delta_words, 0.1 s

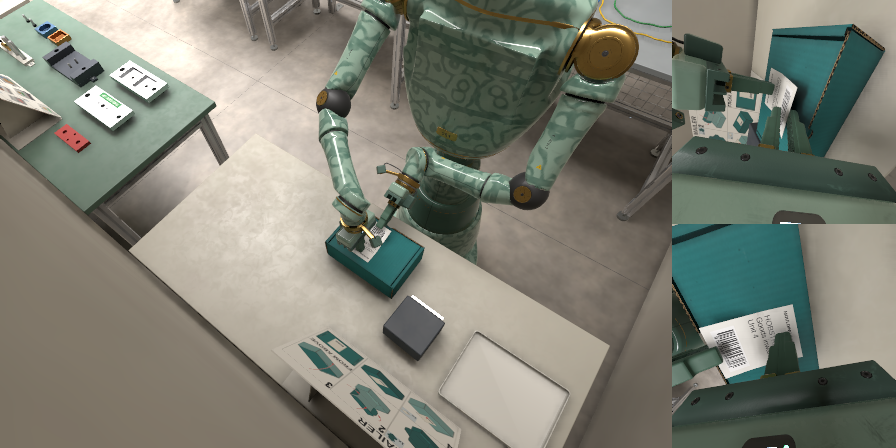R -10 1021 497, 8 99 -7, -63 -1 -78, 0. L 55 1009 561, -55 51 -66, 31 86 40, 11. Base. Camera 1919, -7 87 49, 100 8 0

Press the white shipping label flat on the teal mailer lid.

R down 4 tipaway 0 L right 21 up 12 away 9 tipaway 2 tipright 1 open 18 B500500500
